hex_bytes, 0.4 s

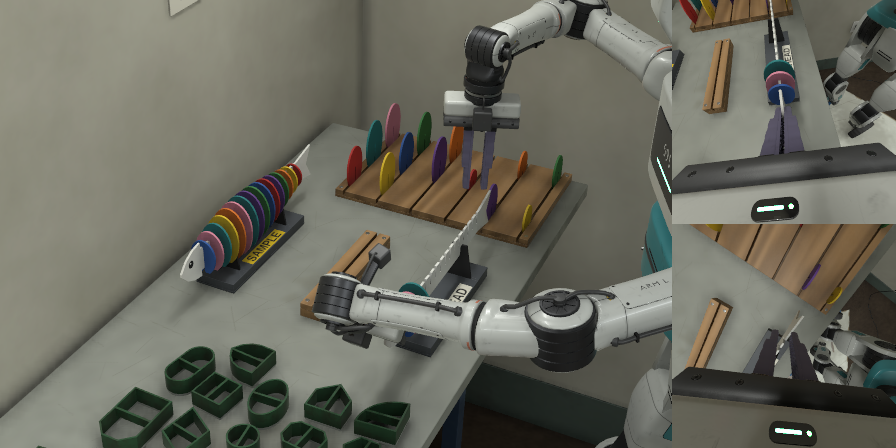R 250 996 1684, -1 100 0, 100 1 -7, 20. L 88 1066 1339, 33 71 63, 89 0 -46, 3. Base. Camera 2007, 0 54 84, 100 0 0

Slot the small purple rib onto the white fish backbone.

C8098E9697ED7F7C85D74800800800800800800FFC800800800
